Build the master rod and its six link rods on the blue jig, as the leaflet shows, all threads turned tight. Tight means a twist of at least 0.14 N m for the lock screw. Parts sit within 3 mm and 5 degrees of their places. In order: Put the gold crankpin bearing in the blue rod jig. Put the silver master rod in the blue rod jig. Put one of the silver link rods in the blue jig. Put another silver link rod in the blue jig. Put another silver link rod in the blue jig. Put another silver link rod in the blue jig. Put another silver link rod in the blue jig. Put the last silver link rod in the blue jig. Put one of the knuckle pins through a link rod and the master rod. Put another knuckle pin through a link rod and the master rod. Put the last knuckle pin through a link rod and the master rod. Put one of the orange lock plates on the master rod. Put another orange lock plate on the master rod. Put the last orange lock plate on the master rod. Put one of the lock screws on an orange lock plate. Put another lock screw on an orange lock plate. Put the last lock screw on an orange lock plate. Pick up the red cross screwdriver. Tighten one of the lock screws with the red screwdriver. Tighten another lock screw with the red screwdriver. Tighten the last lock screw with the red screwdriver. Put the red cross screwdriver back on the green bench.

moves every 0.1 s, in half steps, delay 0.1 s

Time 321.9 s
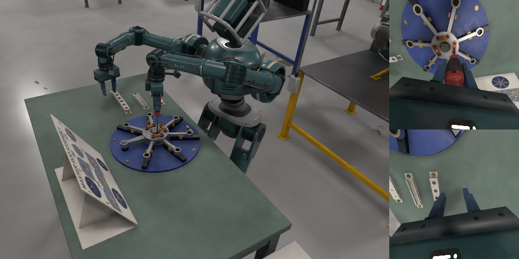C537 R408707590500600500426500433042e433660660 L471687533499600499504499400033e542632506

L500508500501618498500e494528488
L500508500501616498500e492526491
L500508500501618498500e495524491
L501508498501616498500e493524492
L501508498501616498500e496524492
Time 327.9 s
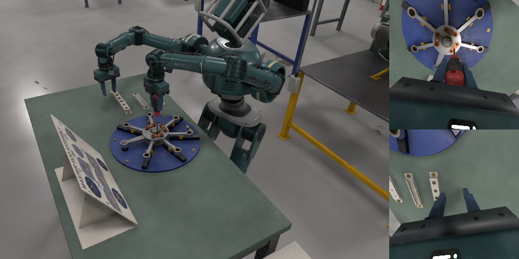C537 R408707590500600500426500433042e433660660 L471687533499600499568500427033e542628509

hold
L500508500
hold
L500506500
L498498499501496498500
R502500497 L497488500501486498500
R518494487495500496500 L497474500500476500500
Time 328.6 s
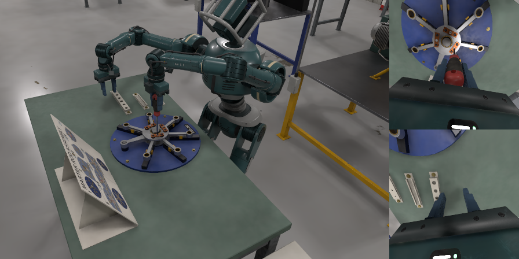C537 R408707590500600500426500433042e433660660 L471687533499600499568500427033e542628509

R539486470487500490500 L501470498502472501500
R567478448480500484500 L509478495509472505500
R589472430476500479500 L517488488517472511500
R598468422475500477500e494488482 L530490478529460518500e570496441
R601466422476500479500e492484478 L540490473542444521500e598504425
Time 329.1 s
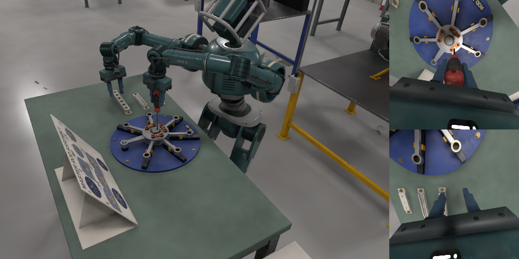C537 R421703580511598487426500433042e433660659 L472681532495600505584507446033e546626506

R599466423479502481500 L545496472549434519500
R601468422479500481500 L547506473554430512500
R599468423479500481500 L543514478557432505500
R598468425481500482500 L537516486557434499500e589538459
R598468422481500485500 L532516492555440492500e575530473
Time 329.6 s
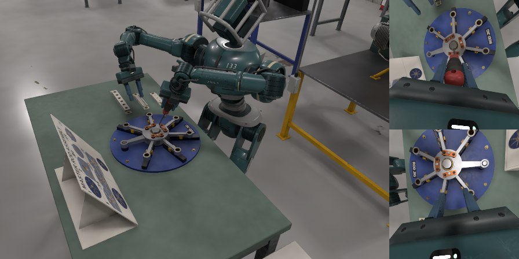C537 R449694558529590468425500433042e430657650 L484681525468587538595529513033e575632487

R597468424483500486500e490478438 L527512496550448489500
R593468428486500489500 L518510497540458488500
R588470432487500490500 L514508498531468486500
R573476443491500493500 L510506500520478491500
R555482457493500492500 L504504501512488494500
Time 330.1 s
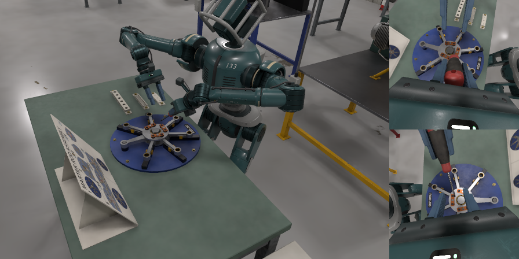C537 R475685539539581456425500433042e428651633 L490684523454571553578504562033e590639482

R536486470494500495500 L502500501507494498500
R521494483495500496500
R509498492
hold
hold
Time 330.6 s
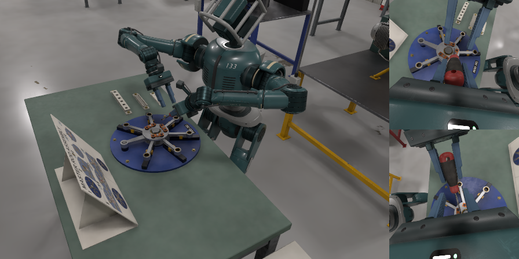C537 R485682531543577453425500433042e428650624 L491685524452569555574499567033e591640482

R499500502
hold
hold
hold
R506514492
R514526486e502498481
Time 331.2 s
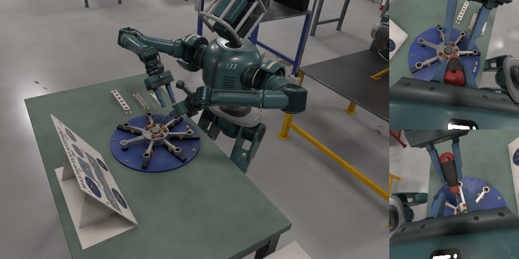C537 R485682531543577453425500433042e428650624 L491685524452569555575499567033e591640482

R518532481500498500500
R519532479
R515528484
R507518491
R504506495 L500500500
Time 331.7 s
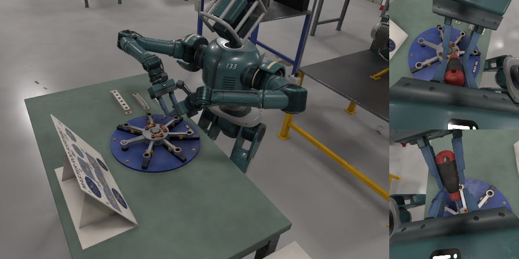C537 R489690527543577453426500433042e428651618 L491685524452569555575499567033e591640482

R501502498
R500500500
hold
R500500500500500500460
R500500500500500500460
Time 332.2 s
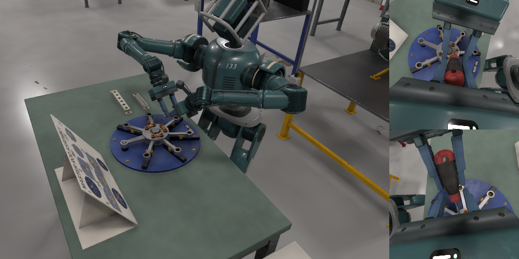C537 R489691526543577453426500433042e428651617 L491685524452569555575499567033e591640482

R500500500500500500460
hold
hold
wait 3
L500500500500500500514
hold
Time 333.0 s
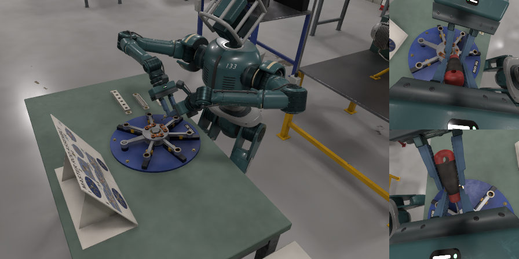C537 R489691526543577453426500433027e428651617 L491685524452569555575499567033e591640482

hold
hold
L504494495
L511482486
L521468476
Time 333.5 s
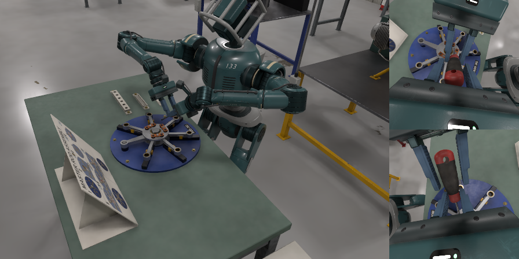C537 R489691526543577453426500433027e428651617 L491685523452569555575499567047e591640482

L530458465
L531456464
L526462470
L519472479
L511482486
